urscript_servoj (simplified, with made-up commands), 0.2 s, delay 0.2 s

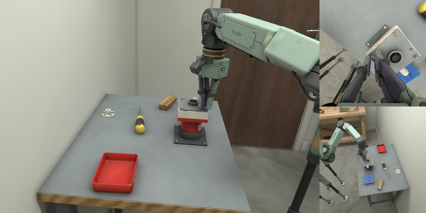R joints -52 112 70 122 61 94 -111, 575 -101 142, 0 0 -100, 58 -82 0, 8. Torso joints 583. Base. Camera 804 616 473, -10 -90 -43, -99 9 4
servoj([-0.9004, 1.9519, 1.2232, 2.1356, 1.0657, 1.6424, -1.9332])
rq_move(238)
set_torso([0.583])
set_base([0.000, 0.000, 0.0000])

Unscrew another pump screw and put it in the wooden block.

servoj([-0.9074, 1.9989, 1.2543, 2.1195, 1.0422, 1.5971, -2.7496])
rq_move(243)
set_torso([0.584])
set_base([0.000, 0.000, 0.0001])
